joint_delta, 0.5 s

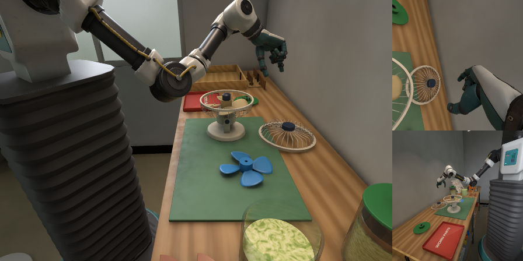R joints 26 31 95 0 -88 2, 504 -508 273, -12 -42 -90, 96 -28 0, 43, tips 15 7 124, 15 87 125, 6 43 74, -10 40 66, -21 39 60. Torso joints 433. Base. Camera -258 -802 490, 66 57 -49, 63 -77 -5

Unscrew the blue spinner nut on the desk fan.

R556373554306275747499t500499500i500500500m500500500r500500500l500500500 B500500500
